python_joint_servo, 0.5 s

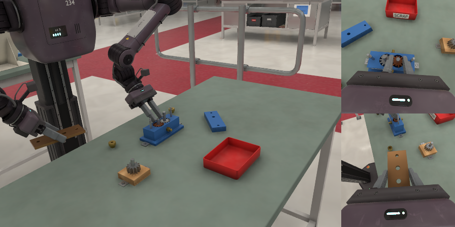R joints 100 83 -122 115 -41 25 -137, 411 -231 138, 11 67 -73, 99 -16 0, 58. L joints 94 21 -129 117 -64 -58 13, 468 114 79, 70 8 -71, 11 -99 0, 25. Torso joints 830. Base. Camera 1230 -542 552, -66 63 -42, 71 70 -6
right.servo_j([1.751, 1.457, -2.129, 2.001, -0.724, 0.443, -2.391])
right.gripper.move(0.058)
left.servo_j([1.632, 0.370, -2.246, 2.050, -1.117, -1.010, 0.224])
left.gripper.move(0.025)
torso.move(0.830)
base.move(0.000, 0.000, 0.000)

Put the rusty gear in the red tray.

right.servo_j([1.753, 1.461, -2.128, 2.002, -0.727, 0.446, -2.392])
right.gripper.move(0.048)
left.servo_j([1.611, 0.384, -2.258, 2.023, -1.045, -1.022, 0.149])
left.gripper.move(0.000)
